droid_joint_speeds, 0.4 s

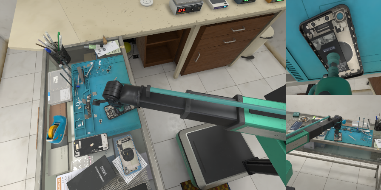R joints 27 87 131 131 -1 -88 150, 705 -338 7, -2 0 -100, 5 -100 0, 40. Torso joints 560. Camera 669 -93 650, -12 -41 -90, -97 26 1

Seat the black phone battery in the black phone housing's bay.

[0.02, 0.06, -0.012, -0.012, 0.02, 0.07, -0.02, 0.00, 0.000]
